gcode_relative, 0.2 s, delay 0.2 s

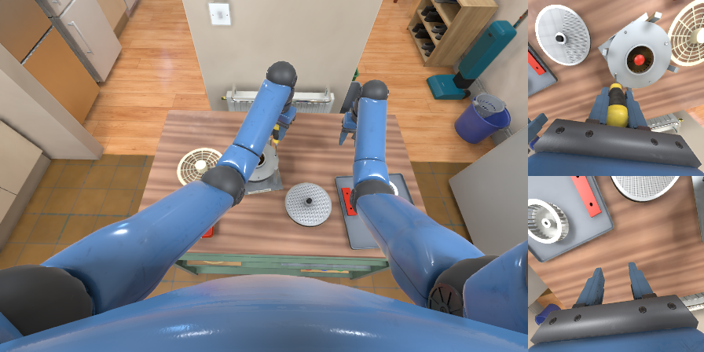R 627 -323 171, 0 0 -100, 19 98 0, 44. L 613 -55 243, 1 0 -100, 56 83 1, 27. Base. Head -1 61. Camera 96 -1 873, 49 -1 -87, -2 -100 0

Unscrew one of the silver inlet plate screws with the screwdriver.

T2 G91 G1 X-0.1 Y0.1 Z0.0 A-0.3 B-0.3 C23.9 S0.3
